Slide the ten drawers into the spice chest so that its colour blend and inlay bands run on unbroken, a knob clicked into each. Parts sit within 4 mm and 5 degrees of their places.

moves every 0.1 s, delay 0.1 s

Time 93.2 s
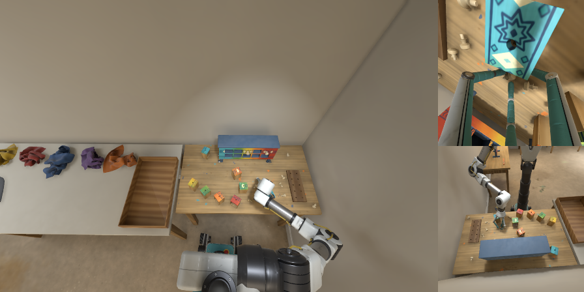C556 R576804364517592535402519496029t500479700i518510699m482511699e614719265

hold
hold
Rt500506500i497498501m504497500
Rt500512500i492496501m509495500
Rt500507500i495497501m506497500
Rt500504498i495497498m506497498
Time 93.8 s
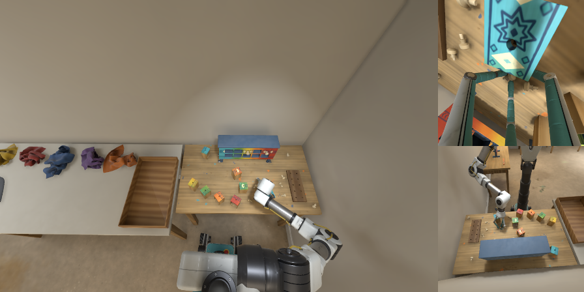C556 R576805364517592535402519496018t500485700i514508699m486508699e614719265

Rt500507496i490494495m510495495
R499499499m509495496
hold
Rt500505499i490494496m507497498
hold
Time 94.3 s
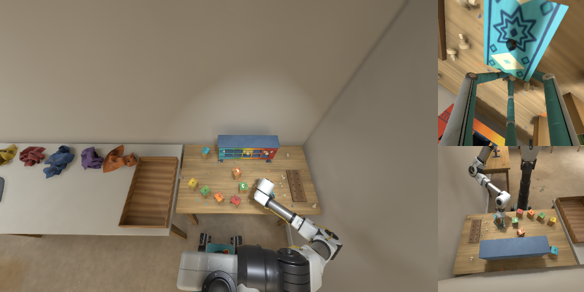C556 R576805364517592535402519496014t500488698i513507699m488506698e614719265

hold
hold
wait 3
R499496498
R498493497
R498486495500501501500
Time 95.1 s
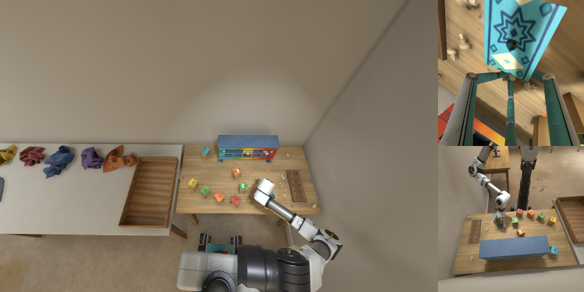C556 R576804364517592535402519496014t500488699i513507699m488506698e614719265

R498479492498502503500m508498497
R499469490495504507500
R501462489491507512500
R505457490486512518500
R507456490482516523500
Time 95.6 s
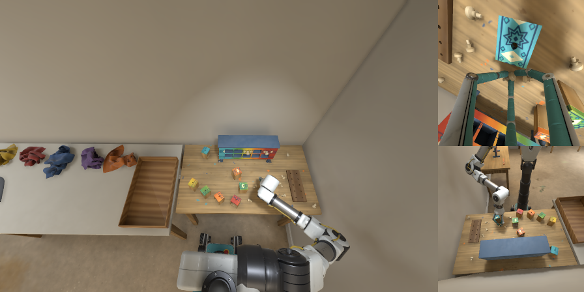C556 R576794360510595528400510501014t500488699i513507699m489507698e618715265

R509457489479521525500
R509459489477524526500
R509463488478527525500
R509469487479529525500
R509476485482530525500
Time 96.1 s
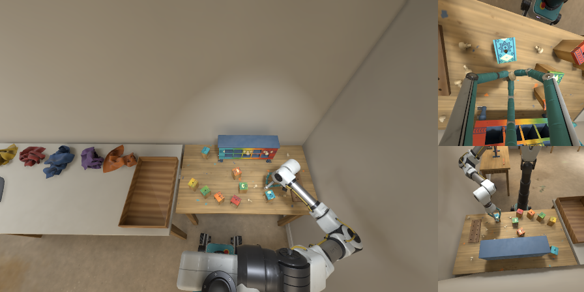C556 R578777354478598501409480536014t500488699i513507699m489507698e625704267

R510482484484532525500
R510489482487532525500
R511494481489532526500
R511500480491531528500
R510505480493530529500
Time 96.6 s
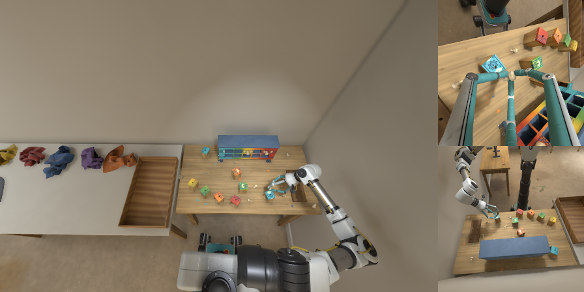C556 R580771347443582500448464577014t500488699i513507699m489507698e631698257

R509510483495525527500
R507514485497520523500i489494495m507498498
R505516490498514517500
R502516492499509512500
R500513495
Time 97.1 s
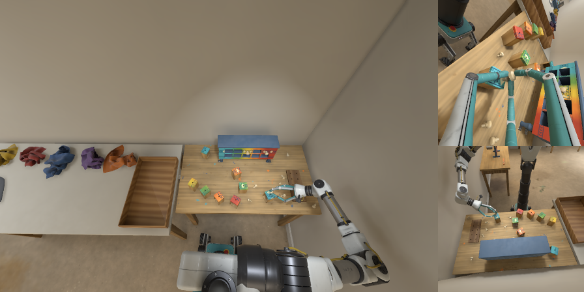C556 R582775342421558518490458590014t500488699i513507698m488507698e632697244

R499509497
hold
hold
hold
hold
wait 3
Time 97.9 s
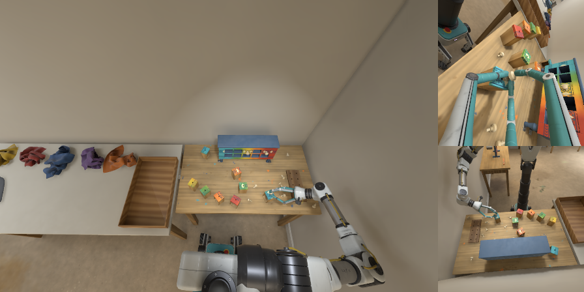C556 R582778341419555520493458590014t500488699i513507698m488507698e631700243

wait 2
R498500500
R498501500
R497502500501499499500
R497503499
R496503499501499499500
R496503499
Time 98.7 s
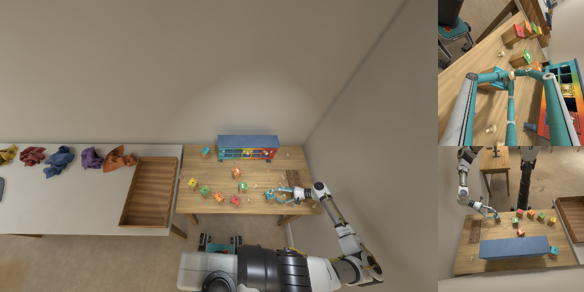C556 R582779342419556520492457590014t500488699i513507698m488507698e630701244

R496503500
R496502500
R496501500
R496501499
R497501499501500501500
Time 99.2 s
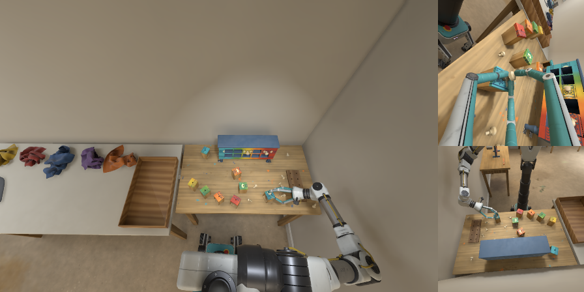C556 R581781342419556519492457590014t500488699i513507698m488507698e630702244

R499501499502500504500
R501502499502500508500
R502502498503500511500e490516508
R503502498503500513500
R504503498504500513500
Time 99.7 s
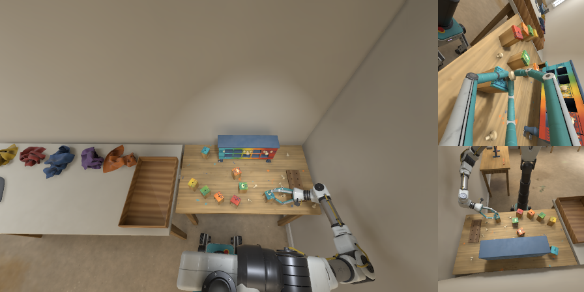C556 R581782342414547521496454589014t500488699i513507698m488507698e627706245

R503503498503500511500
R501503498
R500502499
hold
hold
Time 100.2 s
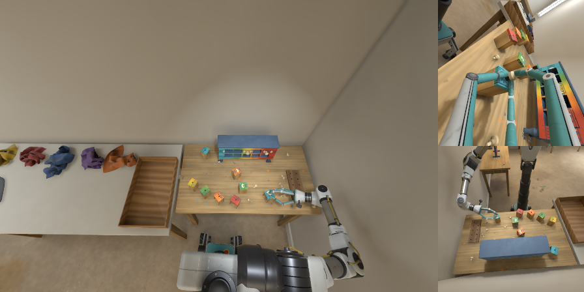C556 R582783342409536522502451587014t500488699i513507698m488507698e623712248

Ri490494497
Rt500502499i493496498m504500499
Ri492495498m505500499
Ri494496498m504500499
Rt500501500i498499499m501500500
Rt500499500i500501500m499500500
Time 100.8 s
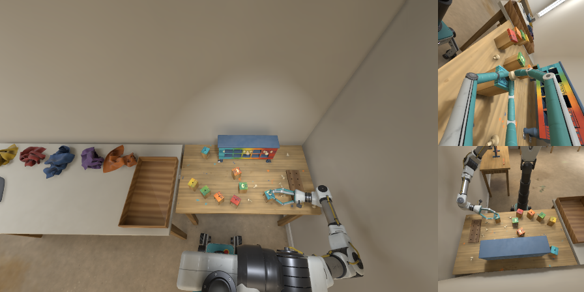C556 R582783342409536522502451587015t500488698i514508699m489507699e623712248

Ri501500500
Rt500498500i501501500m498501500
Rt500497500i502501500m497501500
Rt500493500i505503500m493503500
Rt500492501i506503501m491504501
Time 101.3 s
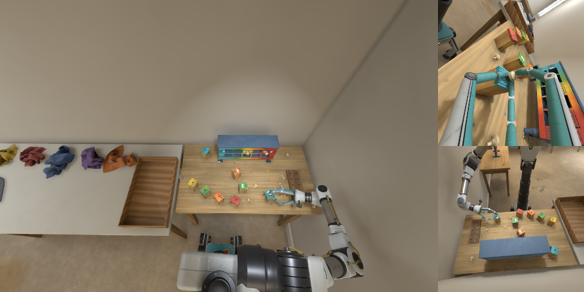C556 R582783342409536522502451587020t500485699i516509699m487508699e623712248

Rt500492501i503502500m492504501
Rt500492501i501500500m493503501
Rt500492501m493502501
Rt500492501
Rt500493502
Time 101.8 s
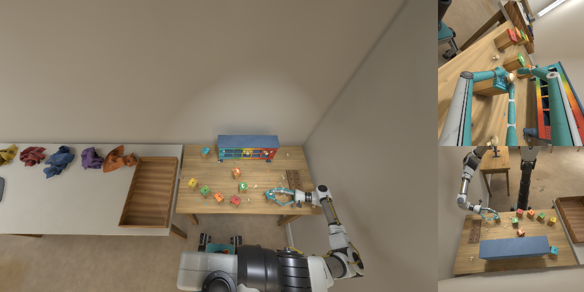C556 R582782342409536522502451587034t500478698i521512699m479514699e623712248

R499500498t500495501m497499501
R499499498t500501500i496498499m502497499
R501498498t500506499i491495498m508494498
R503497498t500507498i490495497m510493497
R506495498498500500500t500503499i496498499m506496499
R509494497495500499500t500493502i508505503m494503503
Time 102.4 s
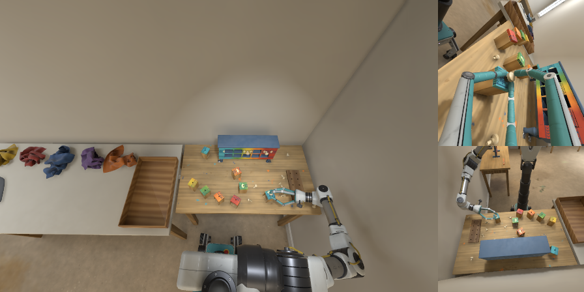C556 R583782341409536522502451587019t500483697i513507697m486508697e624711248

R509492498488499496500t500492503i510506503m492504503
R508489499480499493500t500495502i507504502
R503486502470499488500t500499500i501501500m499501500
R498485504463499484500
R494485506460501480500
